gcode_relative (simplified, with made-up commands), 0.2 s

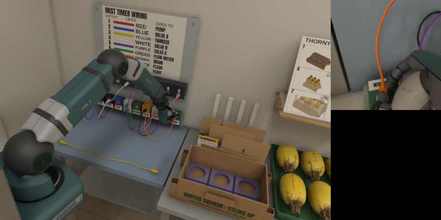R 789 -62 83, 82 -40 -41, -18 50 -85, 2, tips 20 34 107, 18 57 108, 7 45 63. Camera -190 -500 779, 76 39 -52, 50 -86 9

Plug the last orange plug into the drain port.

G91 G1 X-0.7 Y-0.3 Z0.0 A0.0 B0.0 C0.0 S0.0
M100 (thumb) -1.5 -15.8 8.2
M100 (index) -3.1 15.6 8.2
M100 (middle) 0.0 -1.2 5.7
